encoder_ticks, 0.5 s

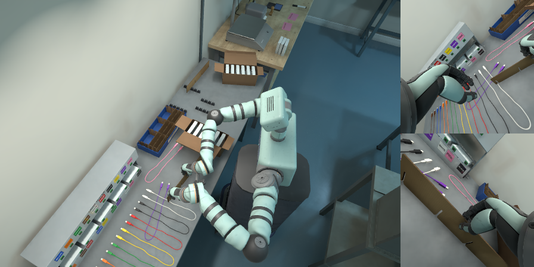R joints 93 3 -81 81 89 -124 158, 455 134 56, 5 -1 -100, 94 -33 5, 0, tips 13 33 104, 20 45 105, 6 44 106. L joints 70 107 -54 125 106 -64 53, 447 339 221, 0 0 -100, -98 17 0, 13, tips 13 -27 105, 20 -53 105, 6 -53 106. Torso joints 238. Base. Camera 290 754 1348, 9 -57 -81, -98 -20 3
3104,2079,1128,2965,3063,638,3850,0,13,33,104,20,45,105,6,44,106,2848,3271,1434,3474,3254,1316,2647,13,13,-27,105,20,-53,105,6,-53,106,238,0,0,2048

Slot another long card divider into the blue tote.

3121,2082,1142,2967,3079,629,3841,0,14,42,101,19,40,103,5,39,104,2832,3302,1426,3448,3281,1353,2573,14,13,-26,105,20,-53,105,6,-53,106,238,0,0,2048
